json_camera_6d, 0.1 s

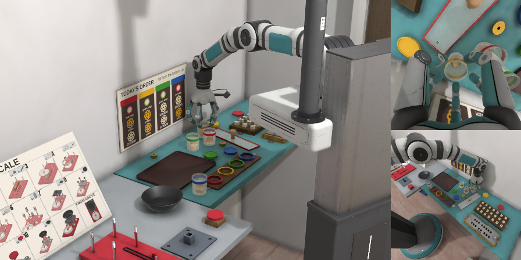R 34 -38 2361, 1 92 39, -84 22 -50, 62, tips 0 -39 147, 37 -12 147, 23 31 147, -23 31 147, -37 -12 147. Base. Camera 971, -1 -92 -40
{"arm": {"position": [0.034, -0.038, 2.361], "rotation": [0.542, 0.323, -0.776, -0.840, 0.220, -0.496], "gripper": 0.062, "thumb": [0.000, -0.039, 0.147], "index": [0.037, -0.012, 0.147], "middle": [0.023, 0.031, 0.147], "ring": [-0.023, 0.031, 0.147], "little": [-0.037, -0.012, 0.147]}, "base": [0.000, 0.000, 0.000]}

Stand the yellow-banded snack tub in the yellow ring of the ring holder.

{"arm": {"position": [0.034, -0.028, 2.365], "rotation": [0.542, 0.326, -0.774, -0.840, 0.220, -0.496], "gripper": 0.062, "thumb": [0.000, -0.039, 0.147], "index": [0.037, -0.012, 0.147], "middle": [0.023, 0.032, 0.147], "ring": [-0.023, 0.032, 0.147], "little": [-0.037, -0.012, 0.147]}, "base": [0.000, 0.000, 0.000]}
